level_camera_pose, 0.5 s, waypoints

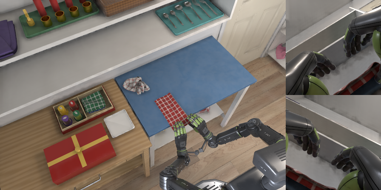R 247 1386 689, -74 0 67, -9 -99 -10, 69, tips 15 5 125, 21 88 126, 4 89 125, -13 89 122, -27 87 110. L 180 1393 653, -25 1 97, -12 99 -4, 69, tips 15 -5 124, 21 -89 126, 4 -88 125, -12 -88 122, -28 -90 109. Base. Camera 2206, -3 84 54, 100 4 0
R562847422426500567491401490069t500500500i500500500m500500500r500500500l500500500 L545848413475501597488599496069t500500500i500500500m500500500r500500500l500500500 B500500500

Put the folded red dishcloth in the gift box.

R562847422426500567491401490060t500504500i500496500m500494500r500494500l500499499 L545849413475501597488599496059t500495500i500504500m500506500r500506500l500507501
